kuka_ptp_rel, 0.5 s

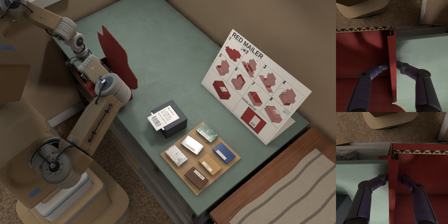R joints 105 -10 -112 81 -70 7 104, 407 -29 780, 15 -4 -99, 22 98 0, 3, tips 0 -10 145, 0 10 146. L joints 114 19 -126 96 -55 8 65, 460 193 794, 16 -3 -99, 21 98 1, 2, tips 0 12 141, 0 -7 139. Torso joints 387. Base. Camera -7 -754 1985, 39 37 -84, 69 -73 0

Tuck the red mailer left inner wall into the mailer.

R: PTP_REL {A1 -0.01, A2 -0.03, A3 -0.03, A4 -0.13, A5 0.02, A6 0.07, A7 -0.10}
R: GRIP(0.0)
L: PTP_REL {A1 0.22, A2 0.52, A3 -0.09, A4 -0.05, A5 -0.06, A6 0.25, A7 -0.57}
L: GRIP(0.0)
L: SET_index({index_x 0.0, index_y 0.3, index_z -1.0})
